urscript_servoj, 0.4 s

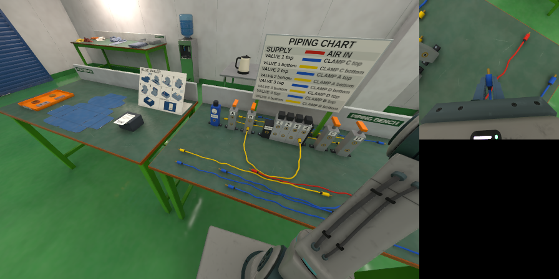R joints 31 24 -19 99 8 33 3, 460 -436 120, 24 -35 -91, -82 -57 0, 13. Torso joints 441. Base. Camera 3 172 607, 70 20 -69, 27 -96 0
servoj([0.5394, 0.4145, -0.3394, 1.7362, 0.1329, 0.5804, 0.0450])
rq_move(224)
set_torso([0.441])
set_base([0.000, 0.000, 0.0000])

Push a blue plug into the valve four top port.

servoj([0.4671, 0.3083, -0.1877, 1.8164, 0.1344, 0.5949, -0.1372])
rq_move(255)
set_base([0.000, 0.000, 0.0002])
